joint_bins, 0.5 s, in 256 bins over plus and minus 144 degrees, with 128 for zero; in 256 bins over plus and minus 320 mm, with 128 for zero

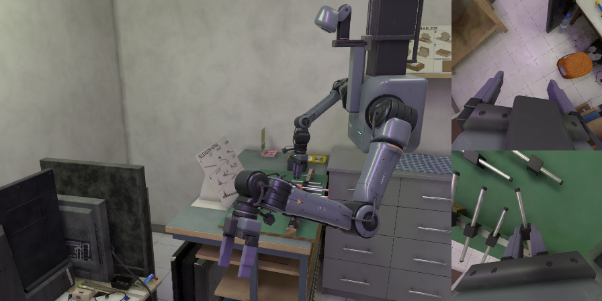R joints 78 101 -116 120 -49 -15 -102, 248 -482 81, 10 4 -99, 42 -91 1, 19. L joints 21 29 17 90 9 -99 -3, 525 622 243, 21 42 -88, 53 -81 -26, 94. Torso joints 532. Base. Camera 473 1400 769, 8 -96 -28, -100 -8 -2

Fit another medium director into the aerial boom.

128 137 121 138 137 116 153 0 128 128 128 128 128 128 128 255 129 128 128 128
